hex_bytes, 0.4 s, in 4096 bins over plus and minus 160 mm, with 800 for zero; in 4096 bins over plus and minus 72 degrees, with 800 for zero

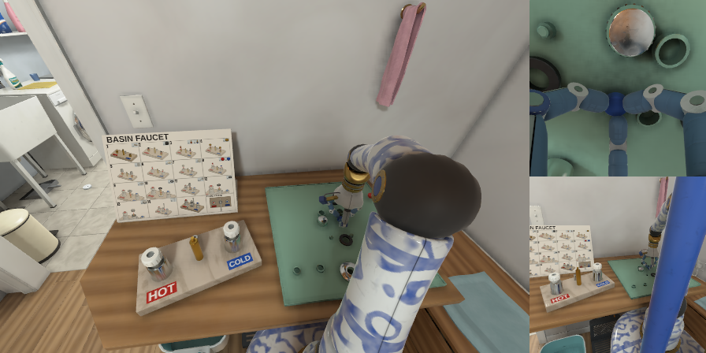R 263 548 452, 1 100 0, 26 -1 97, 16, tips 0 -18 133, 12 7 133, -14 9 133. Base. Camera 571, 0 62 78, 100 0 0

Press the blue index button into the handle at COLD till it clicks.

A026C15E6800800800FC58007E780D8188018197F37FF810800800800
